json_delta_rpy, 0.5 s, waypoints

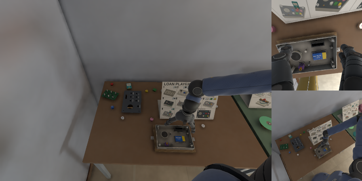R 478 -416 89, 1 -2 -100, -45 -89 1, 152, tips 0 -92 177, 15 89 179, -15 88 179. Base. Camera 132 -27 923, 66 -15 -74, -23 -97 0

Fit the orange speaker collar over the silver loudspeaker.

{"arm": {"position": {"x": -10.0, "y": -21.7, "z": 3.1}, "rotation": {"roll": 0.1, "pitch": 0.1, "yaw": -3.8}, "grip": 0.86, "thumb": {"thumb_x": 0.0, "thumb_y": 15.1, "thumb_z": -0.7}, "index": {"index_x": 0.0, "index_y": -14.2, "index_z": -0.7}, "middle": {"middle_x": 0.0, "middle_y": -14.5, "middle_z": -0.7}}}
